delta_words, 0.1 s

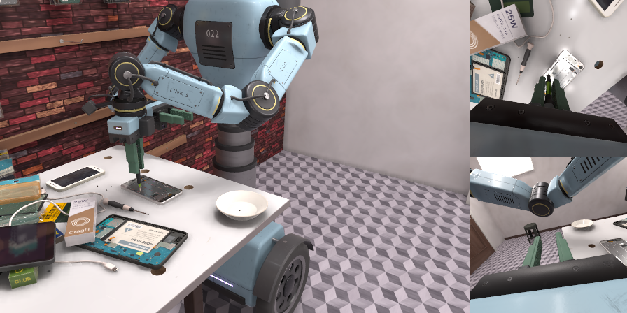R -136 308 980, 84 0 -54, -54 1 -84, 28. L -219 351 772, 0 100 0, 22 0 97, 14. Camera 427, 0 39 92, 100 0 0

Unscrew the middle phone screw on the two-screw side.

R right 0 open 1 L down 2 near 1 ccw 7 close 14
